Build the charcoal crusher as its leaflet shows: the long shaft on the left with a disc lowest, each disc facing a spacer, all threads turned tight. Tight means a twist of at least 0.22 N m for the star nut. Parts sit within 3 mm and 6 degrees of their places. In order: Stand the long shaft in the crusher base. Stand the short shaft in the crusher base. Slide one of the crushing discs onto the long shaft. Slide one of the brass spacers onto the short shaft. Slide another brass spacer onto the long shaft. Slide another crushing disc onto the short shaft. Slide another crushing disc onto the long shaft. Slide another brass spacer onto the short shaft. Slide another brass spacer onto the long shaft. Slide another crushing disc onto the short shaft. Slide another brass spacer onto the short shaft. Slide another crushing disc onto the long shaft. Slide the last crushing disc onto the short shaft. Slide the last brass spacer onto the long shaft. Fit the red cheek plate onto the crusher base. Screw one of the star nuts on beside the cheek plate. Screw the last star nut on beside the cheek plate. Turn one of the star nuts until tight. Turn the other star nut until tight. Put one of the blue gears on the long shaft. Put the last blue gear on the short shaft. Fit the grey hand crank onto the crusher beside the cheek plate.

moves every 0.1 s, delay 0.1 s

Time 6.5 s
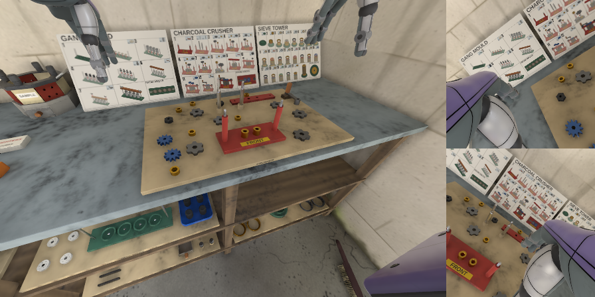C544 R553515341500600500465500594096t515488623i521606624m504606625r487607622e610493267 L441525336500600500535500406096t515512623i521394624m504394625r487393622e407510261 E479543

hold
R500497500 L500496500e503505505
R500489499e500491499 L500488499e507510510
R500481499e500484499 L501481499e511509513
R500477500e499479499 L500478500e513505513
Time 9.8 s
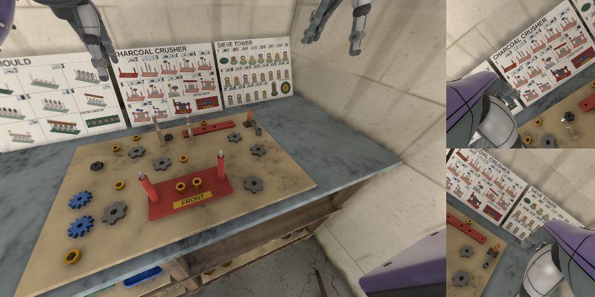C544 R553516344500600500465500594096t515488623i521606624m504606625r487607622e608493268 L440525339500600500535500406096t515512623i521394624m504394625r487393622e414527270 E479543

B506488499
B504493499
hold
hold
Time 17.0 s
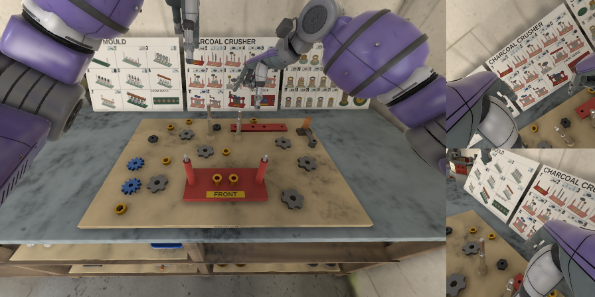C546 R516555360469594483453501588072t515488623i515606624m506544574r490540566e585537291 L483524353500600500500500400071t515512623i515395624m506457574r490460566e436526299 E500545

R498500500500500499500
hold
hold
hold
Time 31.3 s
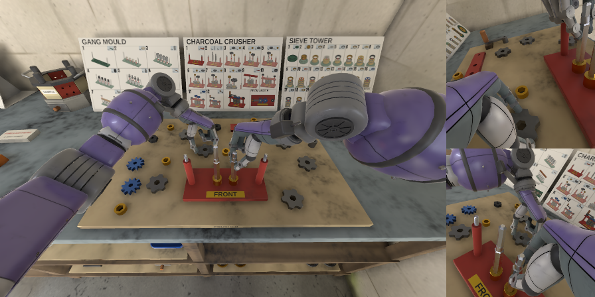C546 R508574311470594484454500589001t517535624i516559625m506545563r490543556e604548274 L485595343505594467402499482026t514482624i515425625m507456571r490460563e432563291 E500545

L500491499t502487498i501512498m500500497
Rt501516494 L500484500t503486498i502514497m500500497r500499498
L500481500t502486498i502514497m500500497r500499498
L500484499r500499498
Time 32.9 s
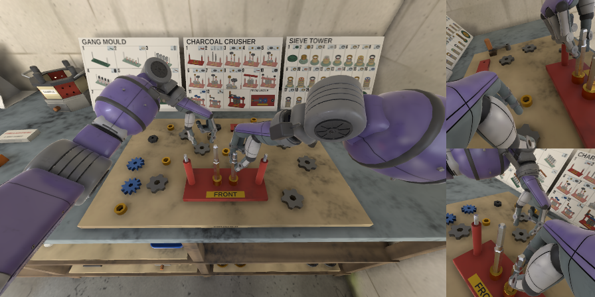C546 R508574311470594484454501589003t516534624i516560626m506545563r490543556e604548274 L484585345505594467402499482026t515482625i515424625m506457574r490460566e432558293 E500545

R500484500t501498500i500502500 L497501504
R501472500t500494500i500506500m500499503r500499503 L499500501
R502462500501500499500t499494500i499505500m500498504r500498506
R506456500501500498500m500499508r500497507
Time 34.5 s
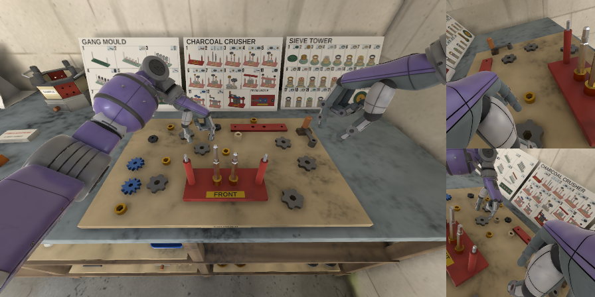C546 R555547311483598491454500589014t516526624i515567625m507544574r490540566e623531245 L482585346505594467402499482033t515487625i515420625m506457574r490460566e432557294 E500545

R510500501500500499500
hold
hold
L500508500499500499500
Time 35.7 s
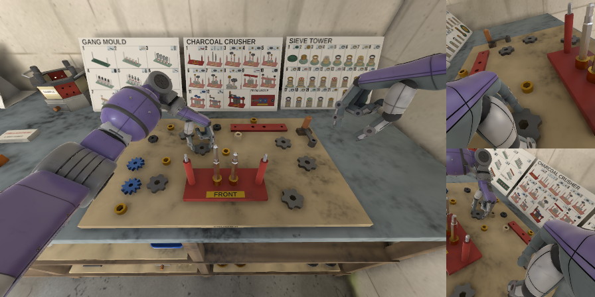C546 R561547311485598492454500589014t516526624i515567625m507544574r490540566e624531241 L482594347506594466402500482026t515481624i515424625m506457574r490460566e434560293 E500545

Lm500500497r500500497
Lt500488498i501510499m500500497r500500497
L500500500m500500497r500500497
L500493500t500487498i501511499m500500497r500500497
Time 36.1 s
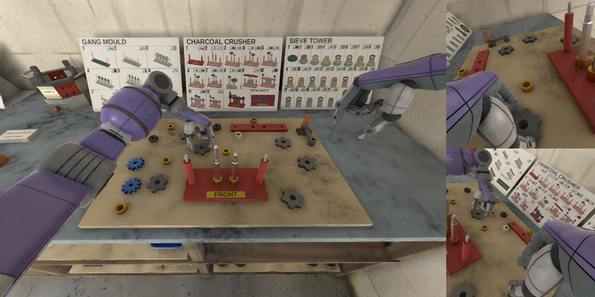C546 R561547311485598492454500589014t516526624i515567625m507544574r490540566e624531241 L482595347506594466402500482023t515480624i515426625m506457570r490460562e434560293 E500545

L500484500m500500497r500500497
L500480500
L500483500t501489498i501512498m500500497r500499498
L500490500
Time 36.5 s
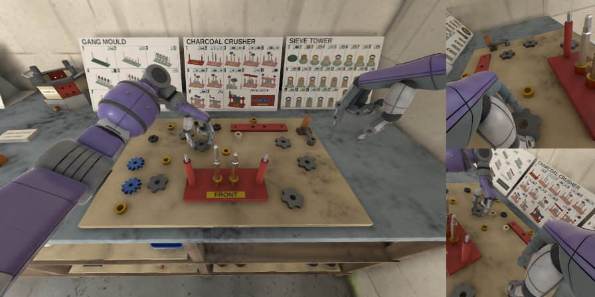C546 R561547311485598492454500589014t516526624i515567625m507544574r490540566e624531241 L482589346506594466402500482023t514479624i515426626m506457566r490460558e433558293 E500545

hold
Lt502489498m500499498r500499499
hold
R498501501500499500500t500496500i500504500 L500497500
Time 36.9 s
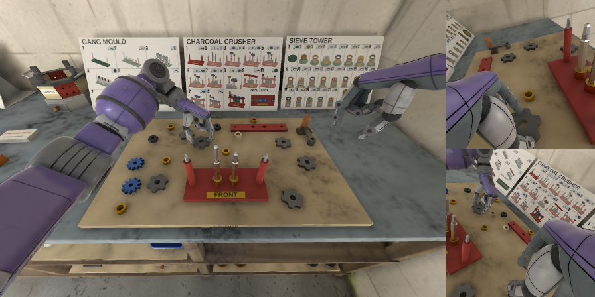C546 R561547311485598492454500589014t516526624i515567625m507544574r490540566e624531241 L482587346506594466402500482023t515479624i515426626m506456564r490459557e433557294 E500545

R490503505500497501500i500505500 L501486499500498500500t501489498m500499499r499499499
R480507511499495502500 L502473496500495500500
R471514516499492502500t500498500e490507529 L504462488500493500500
R466521519499491502500e487511532 L507458480499491500500
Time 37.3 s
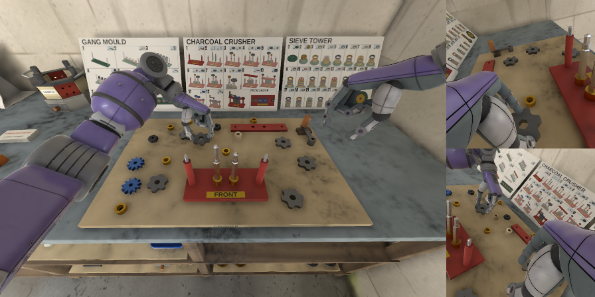C546 R556549313484598490450500587020t515523624i515571625m507544574r490540566e622532246 L482581346507594466402500478024t515479624i515426626m506455562r490457556e431556294 E500545

R462525520498490502500e483516536 L510458471499490499500
R462527521498490503500 L513463465499491499500
R463526521498490503500 L514468462499491499500e485503493
R463526520498490503500 L516470459499491499500
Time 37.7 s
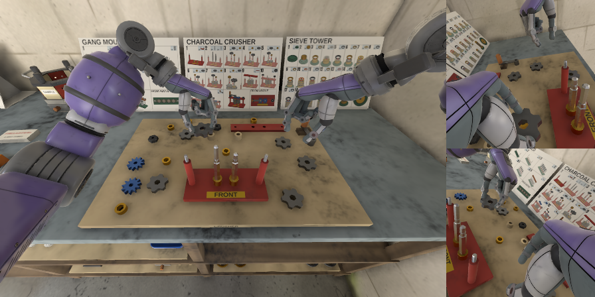C546 R541559322482597485438501579021t515522624i515572625m507544574r490540566e615538262 L487564334512594467406500465024t515479624i515426626m506455562r489457556e425558291 E500545

R463525520499490502500 L516473458499491499500
R463526520499490502500 L515478460499491499500
R463526521498490502500 L512491469499493499500
R463526521498490502500 L508503480499495500500
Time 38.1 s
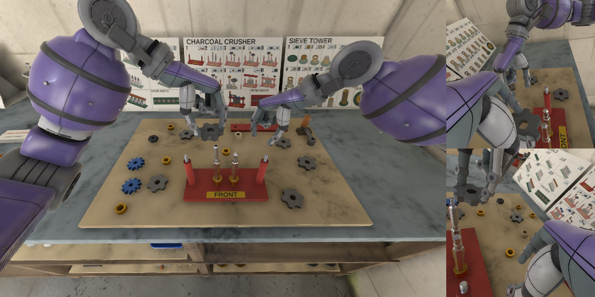C546 R524570330481596479426501568021t515522624i515572625m507544574r490540566e603546276 L493552316517594469412501452024t515479624i515426626m506455562r489457556e420558289 E500545

R463525520498490502500e464510525 L504505491
R465525519498491502500
R473518515499493502500 L500500500
R480514511499495501500
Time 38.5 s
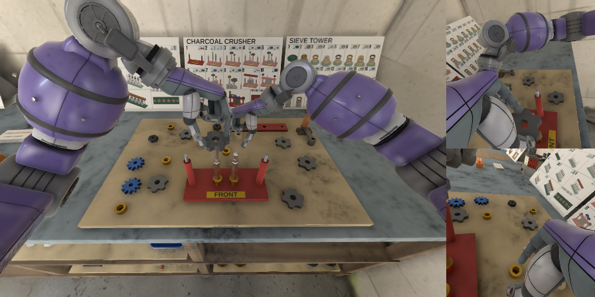C546 R509581339482594472417501556021t515522624i515572625m507544574r490540566e587551287 L496553311519593470414500448024t515479624i515426626m506455562r489457556e419560287 E500545

R490507506
hold
hold
Lt500489498
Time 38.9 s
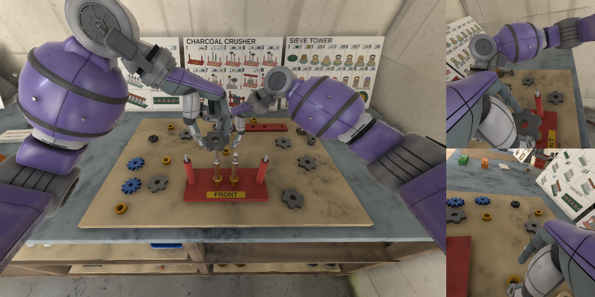C546 R503585342483594470415501552021t515522624i515572625m507544574r490540566e580553290 L496553311519593469414500449024t515479624i515426626m506455562r489457556e419560287 E500545

R500502500 L500500500501500499500
R501512500500499500500 L500503500501501499500
R501521500t500503500i500498500 L500508500502502499500
R501522501t500508500i500492500 L500516501
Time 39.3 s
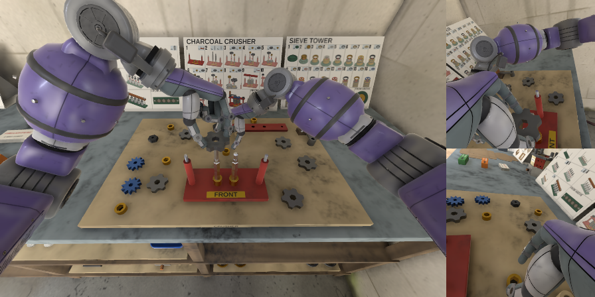C546 R503587342483594471414501552021t515522624i515572625m507544574r490540566e580554290 L496553311519593470414502449024t515479624i515426626m506455562r489457556e419561287 E500545

R501516501t499511500i500489500 L500523501500501500500
R500508500t500503499i500497499m500500499 L500527500
Rt501507498i501494498m500500497r500501498 L500527500
Rt501511497i502490497r500500497 L500520500
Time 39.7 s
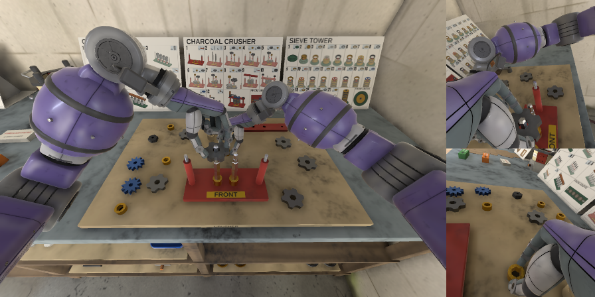C546 R503594342483594470414501551011t515528625i515566626m507544574r490540566e579557289 L496563311519594470413502451024t515479624i515426626m506455562r489457556e418566283 E500545

Rm500500497r500500497 L500515500
Rm500500497r500500497 L500519500
R500499500t501510497i501489497m500500497r500500497 L500524500
R500492500m500500497 L500528500
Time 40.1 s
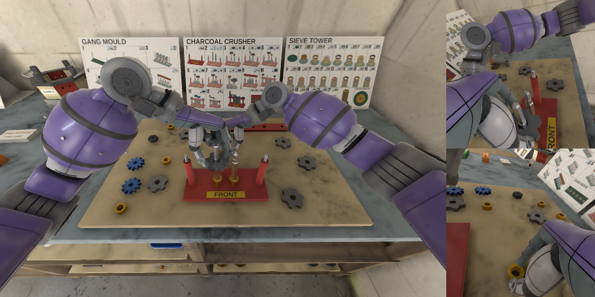C546 R503594342483594470414501551010t515530624i516565625m507544570r490540562e579557289 L496571311519594471413502451024t515479624i515426626m506455562r489457556e416571279 E500545

R500484500m500500497r500501497 L500528500
R500481500 L500523500
R500483500m500500497r500501497 L500517500
R500490500 L500509500
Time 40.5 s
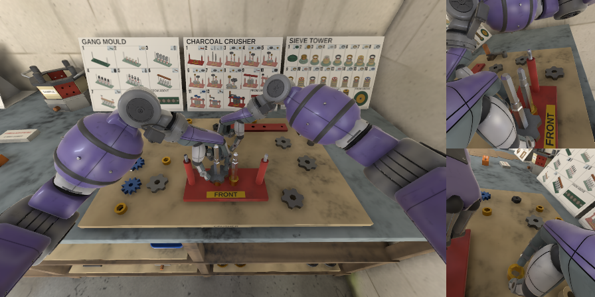C546 R503589342483594470414501551010t515530624i515565625m507544567r490541559e580555289 L496583311519594470413502451024t515479624i515426626m506455562r489457556e415576274 E500545

Rm500500497r500501498
hold
hold
R500496498500501500500 Lt500495499i501506499
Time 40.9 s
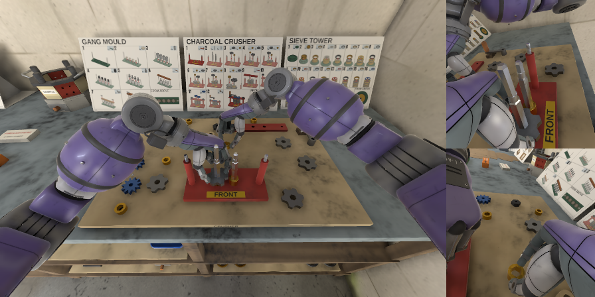C546 R503586342483594470414501551010t515530624i515565625m507544564r490542556e580554290 L496585311519594471413502451024t515479624i515426626m506455562r489457556e415577273 E500545

R501491495500502500500e508494498 L500499500t500499500i500501500
R502487492500503500500 Lt500501500i500499500
R503485489500504500500 L500497500t500502500i500498500
R502483486500504500500 L500486500t500502500i500498500
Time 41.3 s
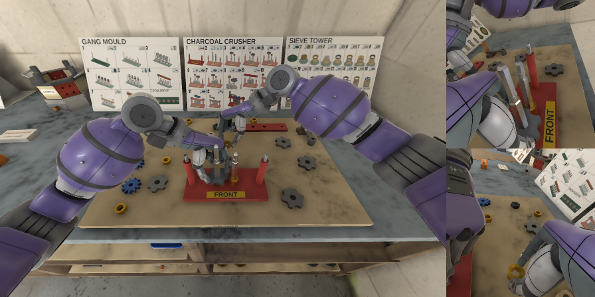C546 R504583340482594471416501554010t515530624i515565625m507544563r490542556e582552289 L496585311519594471413502451025t515480624i515424626m506455562r489457556e415577273 E500545

R503482484500505500500 L500472500t500503500i500498500
R503482483500505500500 L500460500t500504500i500497500m500501504r500501504
R503481482499505500500 L500450500500499500500t500497500i500504500m500502512r501503510
R503482482499505500500 L499448500500497500500t501496500i501504500
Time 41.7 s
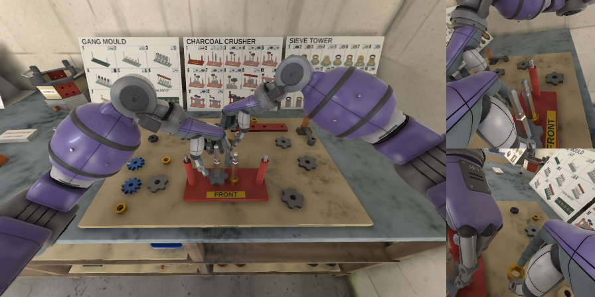C546 R505575333480594473420500560010t515530624i515565625m507544563r490542556e589549286 L496574311519594471413503451030t515483624i515422626m506455563r489458556e416572278 E500545

R503482482500505500500 L495449501500493500500t501492499i501508499m500500506r500501505
R503482482500505500500 L485460507500490500500t500497500i500503500m500499502r500500502
R503482482500505500500 L473474513500487500500t500498500i500504500
R503483482499505500500 L467501516499486501500t500501500i499500500m500500501
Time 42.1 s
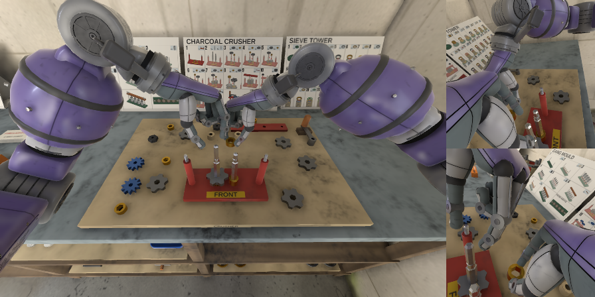C546 R506567325478594474425500566010t515530624i515565625m507544563r490542556e594546283 L493553312522594473418503442020t515478624i516428625m506457573r490460565e416561285 E500545

R503483482499505500500 L465524517499487501500t500498500i500504499
R504483481500505500500e511488493 L464535518500486500500t500501500i500499500
R503486481500505500500 L465536518500486500500
R503491483499504500500 L466537517500487501500
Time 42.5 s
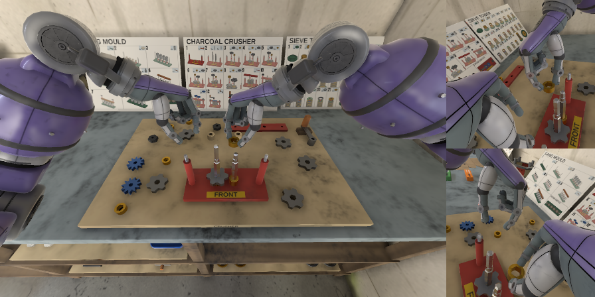C546 R507560317476594476431501572010t515530624i515565625m507544563r490542556e599542280 L478560320527594477432502427019t515477624i515430625m506457574r490460566e406564276 E500545

R502497486499503500500 L465538518500486501500
R501502492500502500500 L467536517500486501500
R501506497500501500500 L468535516500487501500
R500505499 L473529513500490501500
